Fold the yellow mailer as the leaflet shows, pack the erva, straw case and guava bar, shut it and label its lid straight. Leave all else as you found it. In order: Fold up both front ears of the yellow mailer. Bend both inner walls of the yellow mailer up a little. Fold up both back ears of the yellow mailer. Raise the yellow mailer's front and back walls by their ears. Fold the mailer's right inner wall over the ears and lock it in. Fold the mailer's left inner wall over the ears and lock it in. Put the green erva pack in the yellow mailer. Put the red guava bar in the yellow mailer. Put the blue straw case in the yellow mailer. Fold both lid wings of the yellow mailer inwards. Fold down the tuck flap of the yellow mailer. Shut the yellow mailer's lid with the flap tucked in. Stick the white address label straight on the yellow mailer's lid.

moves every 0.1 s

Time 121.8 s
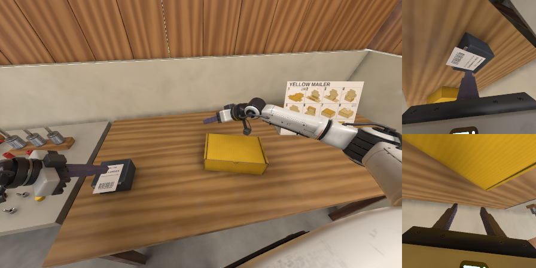C543 R512609392445562555420480443070e605562305 L414609316536577553425490565000e371534211 E481543

L501500501
hold
hold
L500498499499494494500
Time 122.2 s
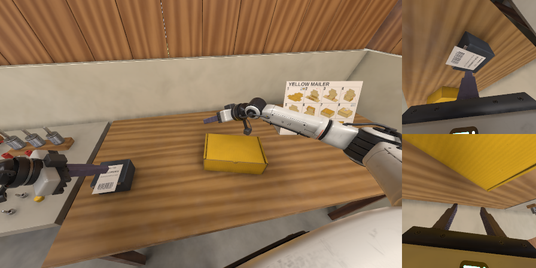C543 R512609392445562555420480443070e605562304 L415609316536577553424491564000e371534211 E481543

L499497497498488488500
L497496491497483482500
L495496486496480477500
L493497482495479475500
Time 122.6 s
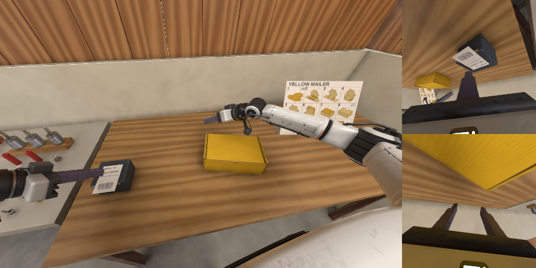C543 R512609392444562555420480443070e605562304 L413608312541569559412514545000e370537202 E481543

L492498480495480474532
L492500479494481474500
L491501480494482473500
L491503480493484473500
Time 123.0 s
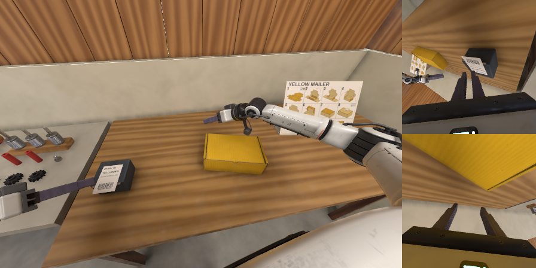C543 R512609392444562555420480443070e605562304 L409608302548555568419557512025e372541188 E481543

L490505481493485472500
L490507481492486471500
L490510481491486471500
L490512482491487471500
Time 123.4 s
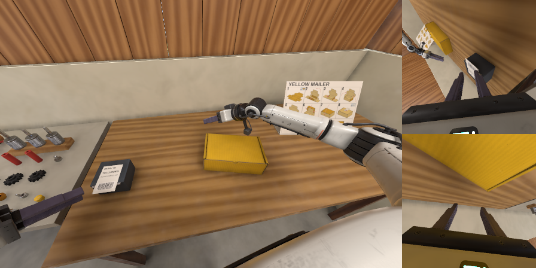C543 R512609392445562555420480443070e605562304 L405611293554541574450586489032e374542181 E481543

L489512483491488470500
L490511486491490470500
L493510488491492472500
L496507493492494477500
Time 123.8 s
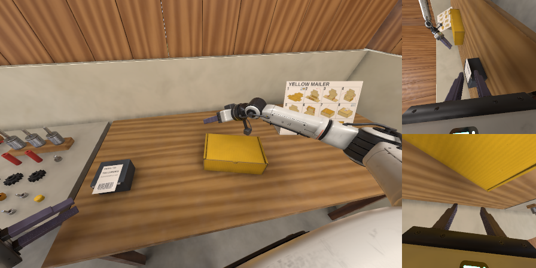C543 R512609392445562555420480443070e605562304 L401616287557526578494596473032e373544183 E481543

L498503497495496484500
L500501499497498492500
hold
L500500500500500500500
hold
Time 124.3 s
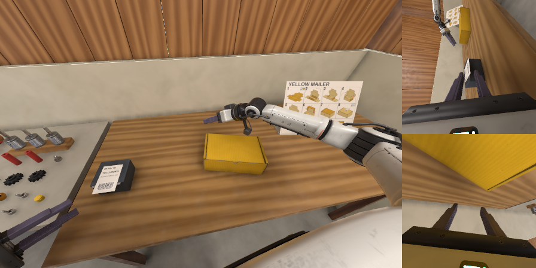C543 R512609392445562555420480443070e605562304 L401617286558522579505595470032e373545185 E481543

L501501502
L507503509
L512506517
L515508522
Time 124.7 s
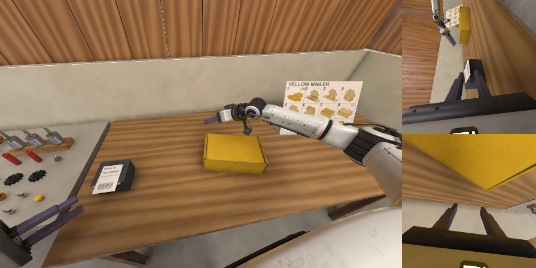C543 R512609392445562555420480443070e605562304 L403618290558522579505595470032e372547188 E481543

L514507523e498507521
L512504518e498502519
L509501513e499502513
L508500511
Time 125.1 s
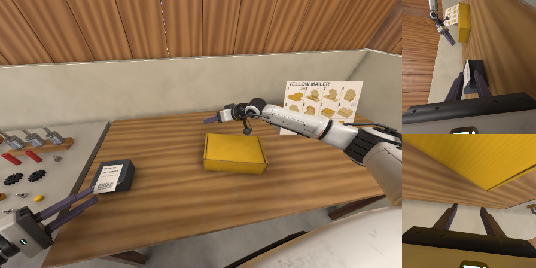C543 R512609392445562555420480443070e605562304 L408620298558522578505595470032e371548196 E481543

L508500510
L505500506
hold
hold
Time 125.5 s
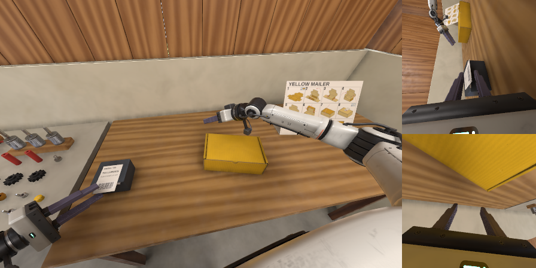C543 R512609392445562555420480443070e605562304 L411620301558522579505595470032e371549198 E481543

L500500500500500500494
hold
hold
L500500500500500500494
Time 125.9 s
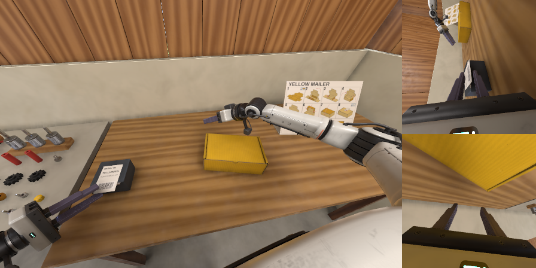C543 R512609392445562555420480443070e605562304 L411620301558522579505595470026e371549198 E481543

hold
L500500500500500500494
hold
L500500500500500500495
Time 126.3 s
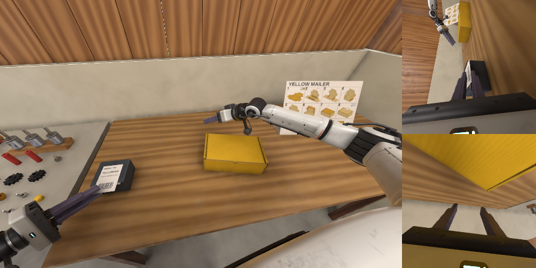C543 R512609392445562555420480443070e605562304 L411620301558522579505595470008e371549198 E481543

hold
L500500500500500500497
hold
L500503499499500500497
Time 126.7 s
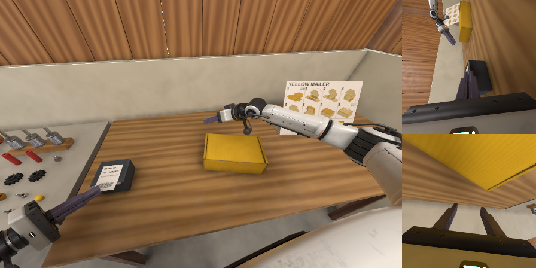C543 R512609392445562555420480443070e605562305 L411619302558521579505595470001e371549198 E481543

hold
hold
hold
hold
R501489500499497494500 L499498499
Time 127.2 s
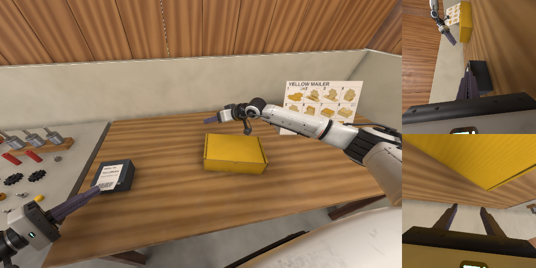C543 R512609392445562555420480443070e605562305 L411619302558520579506596471000e371549198 E481543

R504477500498493487500 L499490500
R512464500498488481500 L500480500
R522460499496485477460 L500474498
R535463495495483476460 L501470494
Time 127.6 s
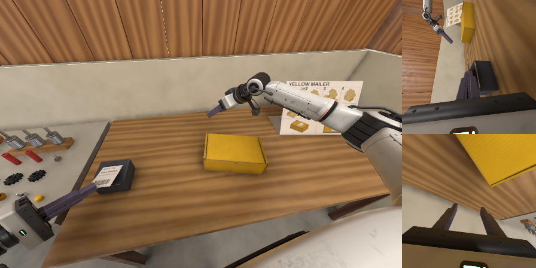C543 R518595392455577545428498431070e601553310 L411611301558522579505595469000e371546193 E481543

R545472488494481477460 L503468490
R551482480493481478460 L511470492
R552491472492481480460 L522475497
R548499463491481481500 L539483508500502500500
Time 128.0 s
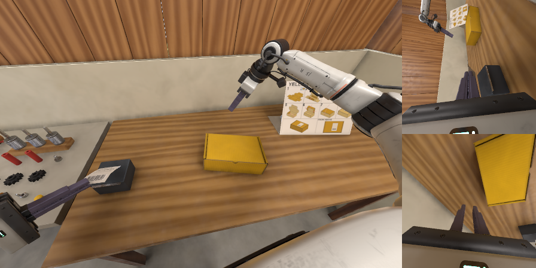C543 R539586384473592527452511413012e603543310 L416599299558522579505595469000e373543183 E481543

R542505457490480481500 L553490517500503500500
R530515456488479482500 L559495522500504500500
R519525460488480483500 L558497523500504500500e496510542
R509528473490485488500 L558498523500504500500e499516543
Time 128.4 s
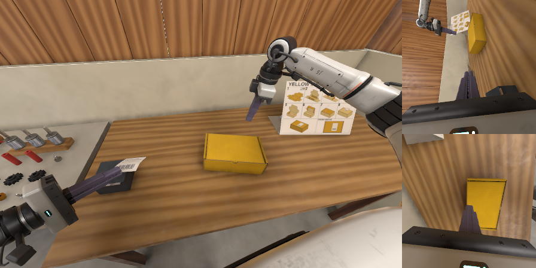C543 R553591366493600507484506401000e606542308 L440595308562522575504595469000e371545197 E481543

R503524487493490493500 L558498523500503500500e504528541
R501515496496495496500 L559499524500503500500e510543538
L558500524500504500500e518554536
L557499524501503500500e525556535
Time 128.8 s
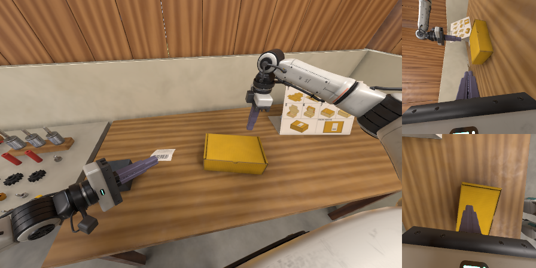C543 R554598363500600500494500400000e604544309 L463595317566523572502595469000e375562214 E481543

L557499524501502500500e532552537
L556499525500502500500e537545539
L557500524500502500500e541538540
L558500523500502500500
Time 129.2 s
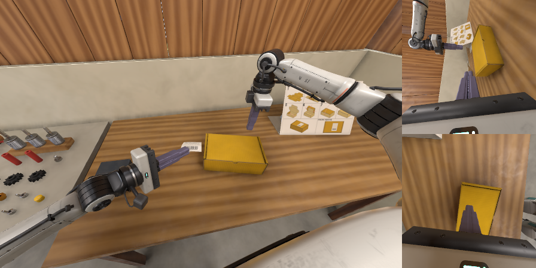C543 R554598363500600500493500400000e604544309 L492595329570522568500595469000e390582232 E481543

L558500523500502500500
L559501523500502500500
L559502522500502500500
L559503520500502500500
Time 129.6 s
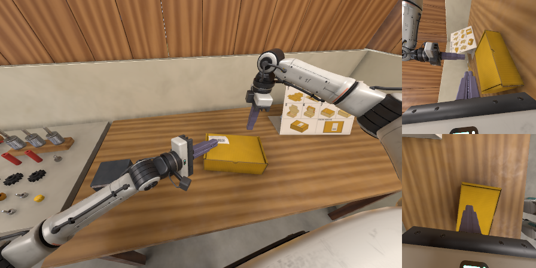C543 R554598363500600500493500400000e604544309 L514594338572522566499595469000e410589249 E481543

L556504519500502500500
L545505516501502500500
L531507511501503500500
L515506506
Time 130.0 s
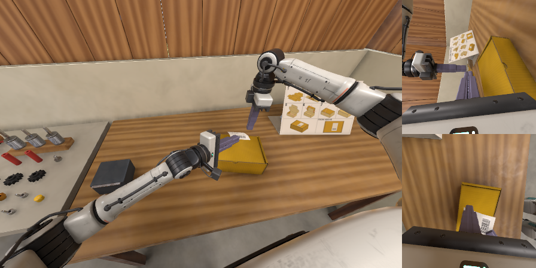C543 R553598363500600500493500400000e604544309 L538597346575522562498595469000e427588259 E481543

hold
hold
hold
hold
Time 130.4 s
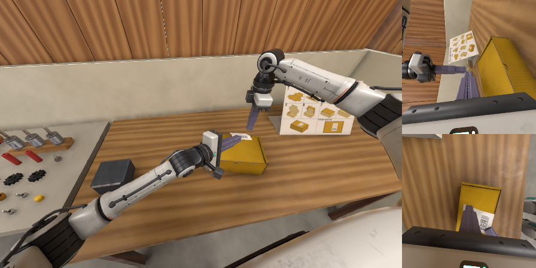C543 R553598363500600500493500400000e604544309 L539597347575522562498595469000e428588260 E481543

R490505500 L500510500
R480510501 L500519499
R477514502 L500522498
R479516502 L500520497
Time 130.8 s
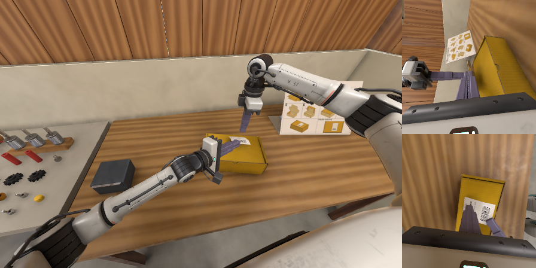C543 R547602363500600500493500400000e600545312 L539603346575522562498595469000e429590258 E481543

R488519501 L500518495
R497522500 L499515494
R500521500 L499514493
R500519500 L500511494
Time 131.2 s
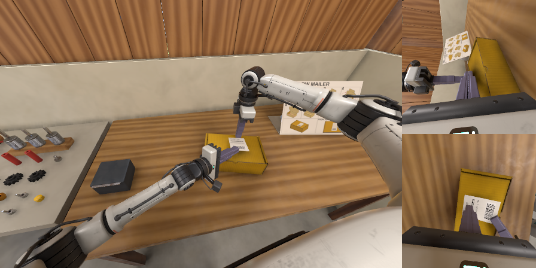C543 R544612363500600500493500400000e598549312 L538611343575522562498595469000e429593255 E481543

R500517501 L500506496
R500517500
R500514500
R500510500 L500500500500500500514
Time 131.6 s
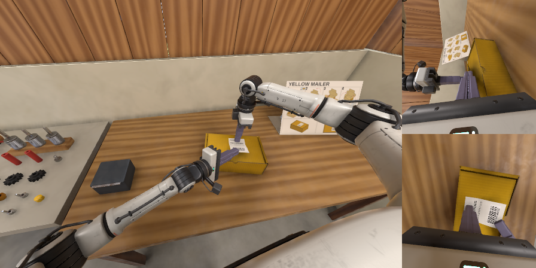C543 R544618364500600500493500400000e598551312 L538612343575522562498595469000e429595254 E481543

R500505500
hold
hold
hold
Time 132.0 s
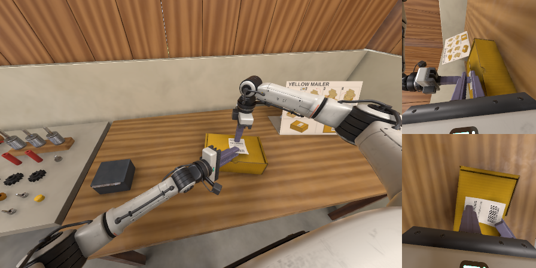C543 R544618364500600500493500400000e598551312 L539612343575521562498595470014e429595254 E481543

hold
L500500500
L499500493
L498500485
R500505500 L498500482
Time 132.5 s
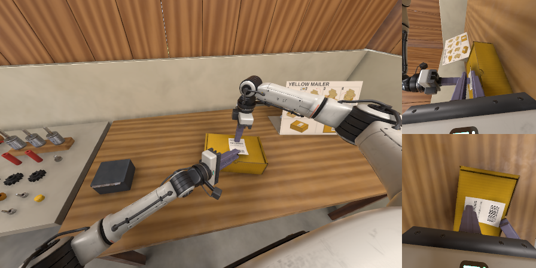C543 R544618364500600500493500400000e598551312 L538612338575522562498595469014e428597251 E481543

L499500484e500513483
L500500491e502509489
Le501503497
hold
hold
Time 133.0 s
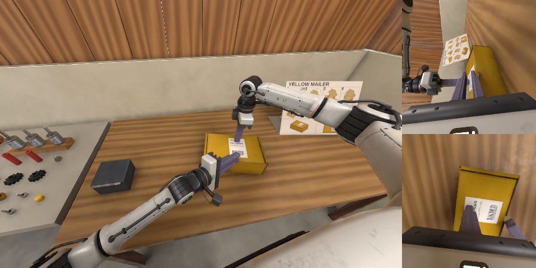C543 R544618364500600500493500400000e598551312 L538612335575522562498595470014e428600247 E481543

hold
L500508501500500500486
L500514501
L500515500
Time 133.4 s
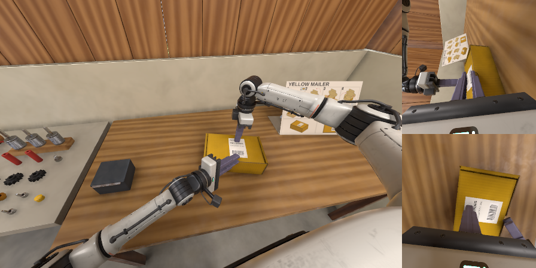C543 R544618364500600500493500400000e598552312 L538614335575521562498595470013e428601246 E481543

R499505500 L500514500
R494505502 L500514500
R488504501 L500508502
R486505492
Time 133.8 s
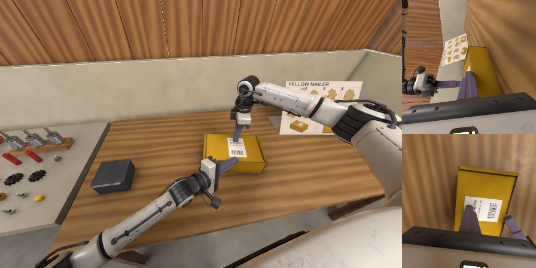C543 R541618364501600501493501400000e597552313 L538616335575520563499596471000e429602245 E481543

R489505479e507499496
R493506469
R496506466
R497505464
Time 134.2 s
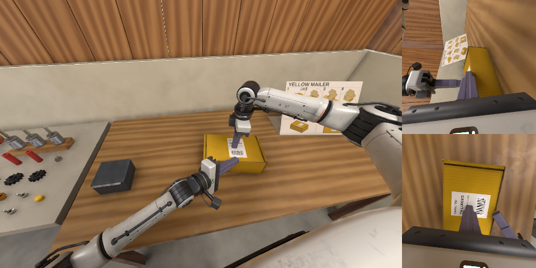C543 R539618353500600502493502400000e601551311 L538616335576520562499596471000e429601245 E481543

R498504466
R504498482
R511491503 L500507501
R517490529
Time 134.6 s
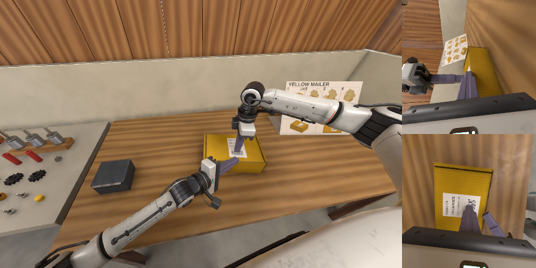C543 R542616349500600500493500400000e605551308 L538616335576520562499596471000e429601245 E481543

R519496544
R516501541
R512504529
R506507513
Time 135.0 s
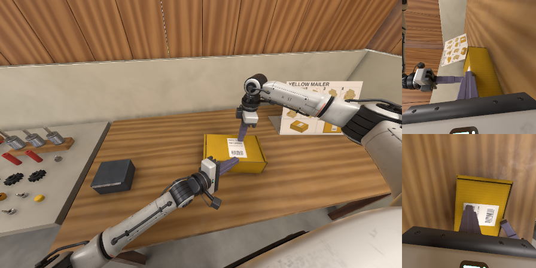C543 R548617364500600499493499400000e601550311 L538617335576520562499596471000e429601245 E481543

R502510499
R499508485
R498505474
R498505466
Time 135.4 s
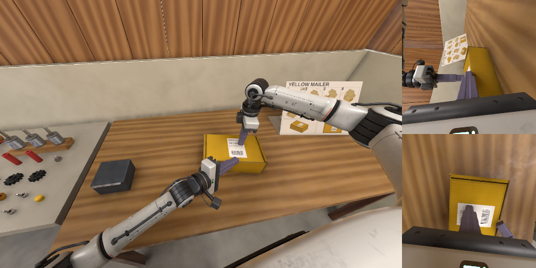C543 R547618357500600502493502400000e604551309 L538616335576520562499596471000e429601245 E481543

R498505464
R497504465
R497501467
R499491479
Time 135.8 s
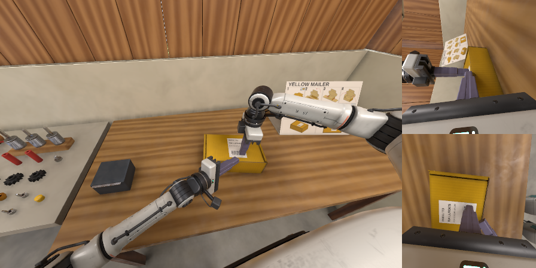C543 R546618344500600501494501400000e610551304 L538616335576520562499596471000e429601245 E481543

R500483493
R500487499
R500495500
hold
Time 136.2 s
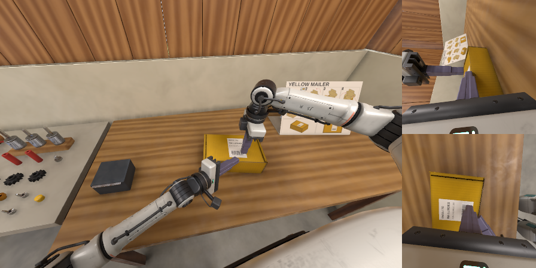C543 R546614343500600500493500400000e611549304 L538617335576520562499596471000e429601245 E481543

hold
R500501501
hold
R499496498
R497487494
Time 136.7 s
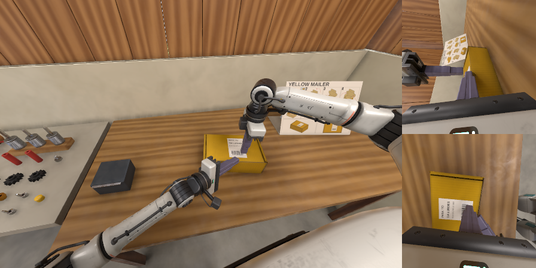C543 R546613342500600500493500400000e610549304 L538617335576520562499596471000e429601245 E481543

R492481483
R484480468
R479479458e498492503
R479479454
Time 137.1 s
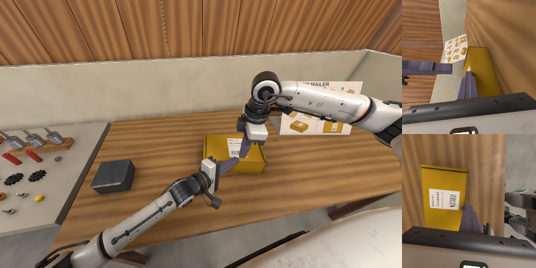C543 R540604330500600501493501400000e610546305 L538617335576520562499596471000e429601245 E481543

R479480454499500500540
R479481454499500500540
R481485459499500500540
R485491469499500500540
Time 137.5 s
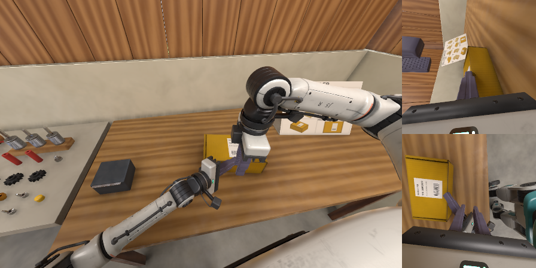C543 R531595308500600501493501400036e605544309 L538617335576520562499596471000e429601246 E481543

R491496481499500500540 L499500500
R496499493499500501536 L497488499
L485481493
L466484482
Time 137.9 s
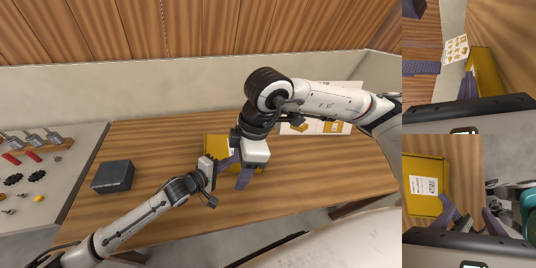C543 R529594305500600500493500400080e602544310 L533611332575522562498595470000e425601245 E481543

L452491474
L448494471
R500500500 L449494471
L449494471
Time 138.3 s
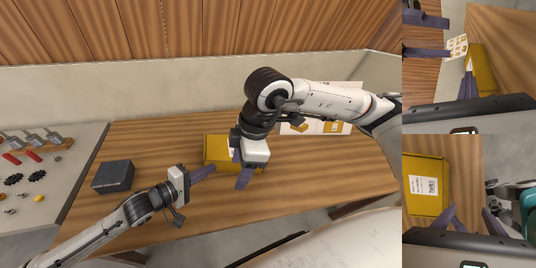C543 R529594305500600500493500400080e602544310 L513609321575522563498595469000e404596232 E481543

L449494471
L448493471
L448492472
L449492472
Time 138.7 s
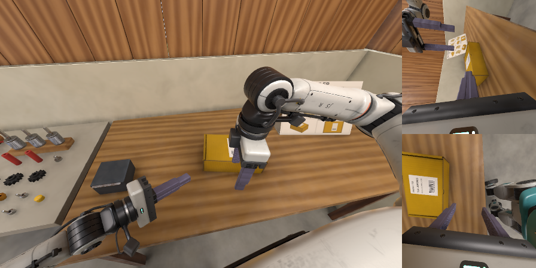C543 R529594305500600500493500400080e602544310 L488605306575522563498595469000e384581217 E481543

L449490472
L449486472
L450483473500500500540
L452481474500500500540
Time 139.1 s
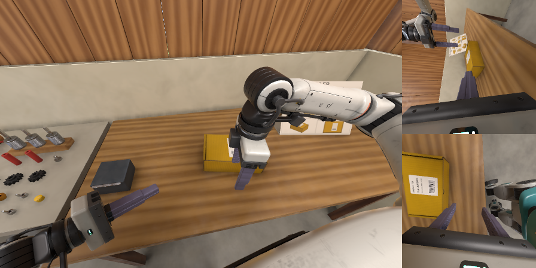C543 R529594305500600500493500400080e602544310 L469600295575522563498595469000e372555202 E481543

L458483477500501499540
L468488482499501499540
L480494489499501500540
L491498495500501500534
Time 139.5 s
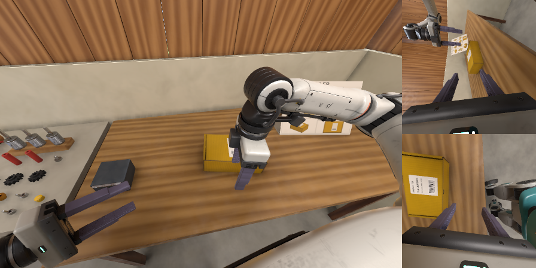C543 R529594305500600500493500400080e602544310 L454594287575522562498595469077e372543187 E481543

hold
hold
hold
hold
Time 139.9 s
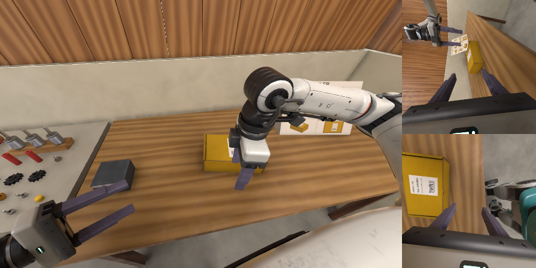C543 R529594305500600500493500400080e602544310 L454594287575522562498595469080e372543186 E481543

hold
hold
hold
hold
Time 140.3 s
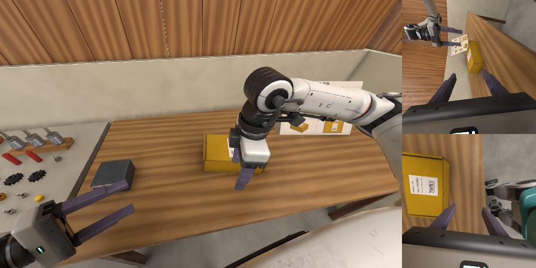C543 R529594305500600500493500400080e602544310 L454594287575522562498595469080e372543186 E481543

done
